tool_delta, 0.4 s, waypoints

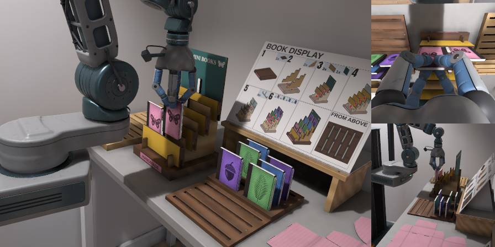R -12 270 860, 1 100 1, 10 -1 99, 12, tips 0 -16 156, 16 0 157, 0 15 157, -15 0 156. Base. Camera 492, 3 36 93, 100 -8 0

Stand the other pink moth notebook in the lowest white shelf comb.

R498500502500500500488t500510495i485500491m500485491r515500491 B500500500
